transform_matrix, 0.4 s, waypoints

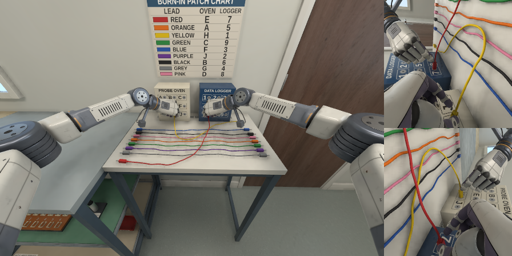R 743 -93 65, 70 6 -71, -8 100 0, 7, tips 15 31 124, 16 62 125, 6 44 74, -10 40 66, -21 39 60. L 746 99 62, 71 -8 -70, 11 99 0, 7, tips 15 -31 124, 16 -62 125, 7 -44 74, -10 -41 65, -22 -40 59. Base. Head 0 34. Camera 140 0 398, 83 0 -56, 0 -100 0
right matrix: -0.705 -0.077 0.705 0.743 -0.054 0.997 0.055 -0.093 -0.707 0.001 -0.707 0.065; gripper: 0.007; thumb: 0.015 0.031 0.124; index: 0.016 0.062 0.125; middle: 0.006 0.044 0.074; ring: -0.010 0.040 0.066; little: -0.021 0.039 0.060
left matrix: -0.700 0.107 0.706 0.746 0.076 0.994 -0.075 0.099 -0.710 0.001 -0.704 0.062; gripper: 0.007; thumb: 0.015 -0.031 0.124; index: 0.016 -0.062 0.125; middle: 0.007 -0.044 0.074; ring: -0.010 -0.041 0.065; little: -0.022 -0.040 0.059
base: 0.000 0.000 0.000
head: 0.001 0.599

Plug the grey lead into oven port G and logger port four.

right matrix: -0.670 0.329 0.666 0.672 0.228 0.944 -0.238 -0.136 -0.707 -0.007 -0.708 0.095; thumb: 0.014 0.032 0.124; index: 0.015 0.062 0.125; middle: 0.006 0.044 0.075; ring: -0.010 0.041 0.066; little: -0.022 0.040 0.059
left matrix: -0.673 -0.305 0.674 0.680 -0.217 0.952 0.215 0.138 -0.707 -0.002 -0.707 0.094; ring: -0.010 -0.040 0.066; little: -0.021 -0.039 0.060
head: -0.001 0.600
